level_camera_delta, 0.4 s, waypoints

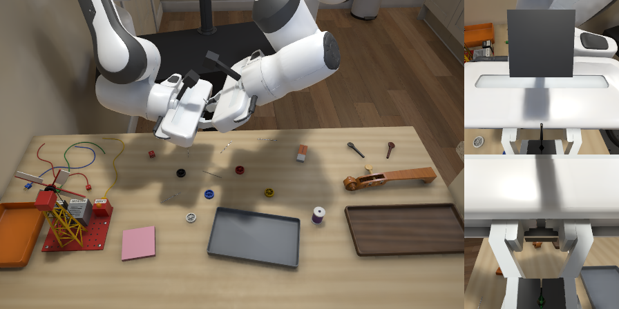R -39 528 583, 97 13 -20, -20 0 -98, 25. L -46 490 584, -80 57 16, 20 0 98, 1. Camera 738, 0 75 66, 100 1 0

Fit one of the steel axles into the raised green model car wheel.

R500500500500500500475 L502503499500500500499
